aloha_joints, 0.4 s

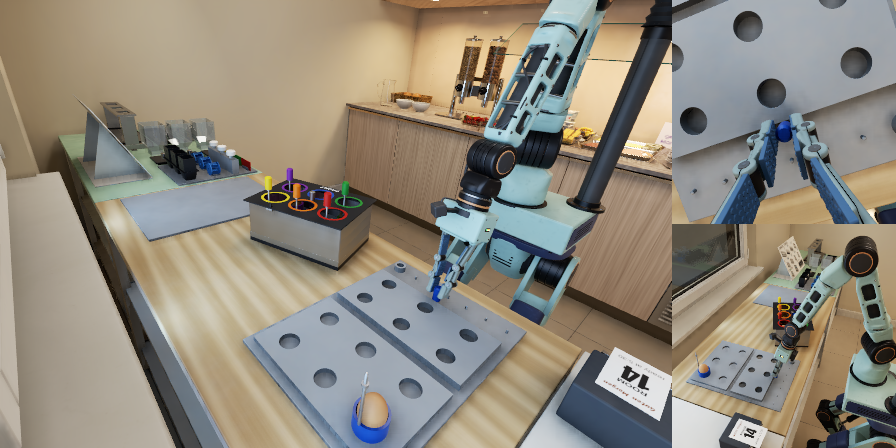R joints -26 20 -19 138 24 9 -12, 416 43 56, 25 -1 -97, -5 -100 0, 17. Torso joints 294. Base. Camera 992 341 491, -59 -67 -45, -77 64 7
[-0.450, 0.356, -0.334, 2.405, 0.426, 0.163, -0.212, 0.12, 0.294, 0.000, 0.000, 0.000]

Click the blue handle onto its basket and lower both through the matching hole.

[-0.638, 0.383, -0.531, 2.187, 0.367, 0.393, -0.110, 0.00, 0.294, 0.000, 0.000, 0.000]
